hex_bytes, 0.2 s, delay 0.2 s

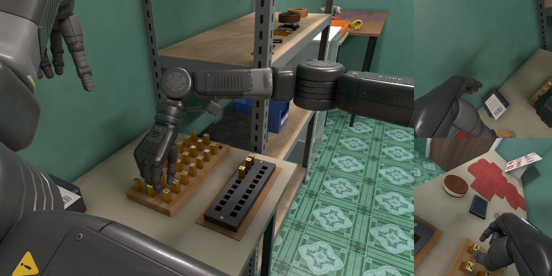R -115 429 519, 0 100 -1, -51 0 -86, 10, tips 15 29 124, 15 65 126, 6 43 74, -9 40 66, -21 39 60. L -228 150 462, 0 100 0, 73 0 -68, 96, tips 15 12 123, 21 -106 124, 4 -106 125, -13 -107 122, -28 -104 102. Base. Camera 1283, -2 51 86, 100 5 0

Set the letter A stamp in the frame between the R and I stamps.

7FD80585E800800800E66800800800800800800800800800800800800800800800800800800800800800000800800800800800800800800800800800800800800800800800800
